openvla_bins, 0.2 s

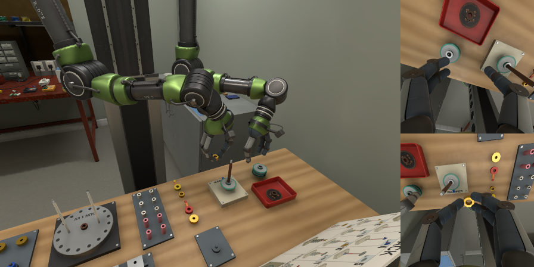R 51 68 631, -3 86 51, -91 19 -37, 12, tips 0 -14 146, 12 15 146, -12 14 146. L 205 78 731, 1 89 46, -76 30 -57, 64, tips 0 41 146, 12 -40 147, -12 -39 146. Base. Camera 561, 3 -86 -51

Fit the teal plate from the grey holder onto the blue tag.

149 127 134 128 128 128 0 128 128 128 128 128 128 128 128 128 144 137 145 134 119 129 129 128 128 128 128 128 128 128 128 128 128 128 128
